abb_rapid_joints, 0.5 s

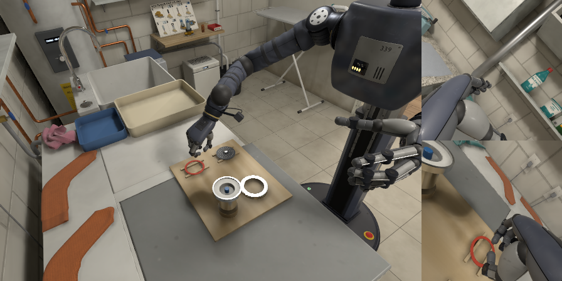R joints 46 44 -52 97 36 -66 33, 617 -236 86, 6 -7 -100, 98 17 5, 5, tips 17 32 105, 18 62 106, 6 43 73, -10 41 65, -21 39 58. L joints 28 45 -15 133 12 -57 128, 571 211 418, 72 -70 -2, -70 -72 -4, 96, tips 15 12 123, 21 -106 124, 4 -106 125, -13 -107 122, -28 -104 102. Torso joints 758. Base. Camera 904 351 684, -38 -67 -64, -84 54 -8
T_ROB_R: MoveAbsJ [46.3,43.6,-51.5,96.6,36.0,-65.8,32.7], vmax, fine, tool0;
T_ROB_R: g_MoveTo 5.5;
T_ROB_R: Set_thumb [17.2,32.2,105.1];
T_ROB_R: Set_index [18.0,62.1,106.3];
T_ROB_R: Set_middle [6.2,43.2,72.9];
T_ROB_R: Set_ring [-9.5,40.5,64.9];
T_ROB_R: Set_little [-21.2,38.9,58.4];
T_ROB_L: MoveAbsJ [27.9,45.1,-14.7,132.9,11.9,-56.9,128.5], vmax, fine, tool0;
T_ROB_L: g_MoveTo 96.0;
T_ROB_L: Set_thumb [15.0,12.0,123.1];
T_ROB_L: Set_index [21.1,-105.7,124.2];
T_ROB_L: Set_middle [3.9,-106.2,125.3];
T_ROB_L: Set_ring [-12.6,-106.9,121.5];
T_ROB_L: Set_little [-28.2,-104.4,102.2];
Set_torso [758.0];
Set_base [0.0,0.0,0.0];

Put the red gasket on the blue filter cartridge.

T_ROB_R: MoveAbsJ [43.0,44.3,-49.3,93.3,37.1,-64.2,37.5], vmax, fine, tool0;
T_ROB_R: g_MoveTo 0.0;
T_ROB_R: Set_thumb [17.9,39.4,103.1];
T_ROB_R: Set_index [18.9,53.1,104.2];
T_ROB_R: Set_middle [6.2,43.2,71.2];
T_ROB_R: Set_ring [-9.5,40.6,63.4];
T_ROB_R: Set_little [-21.4,39.8,58.0];
T_ROB_L: MoveAbsJ [27.9,45.1,-14.7,132.9,11.8,-57.0,128.5], vmax, fine, tool0;
Set_base [-0.1,0.0,0.0];
